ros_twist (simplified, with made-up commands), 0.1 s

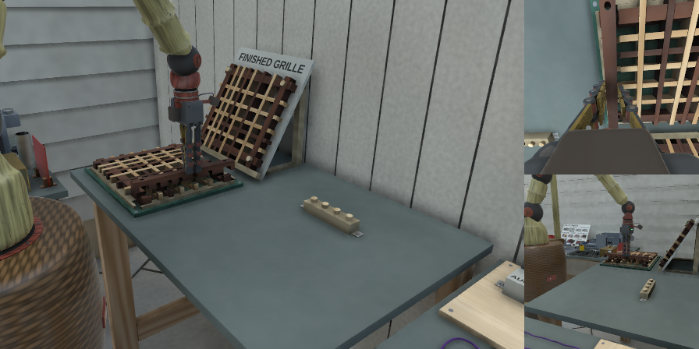R 426 419 945, 1 -3 -100, -33 94 -3, 23. Base. Camera 277 -703 1386, 28 88 -39, 96 -29 2

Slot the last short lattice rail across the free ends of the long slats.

twist: {linear: {x: 0.002, y: 0.028, z: -0.029}, angular: {x: 0.00, y: 0.00, z: 0.00}}
gripper: {position: 0.000}
cmd_vel: {linear: {x: 0.000, y: 0.000}, angular: {z: 0.00}}
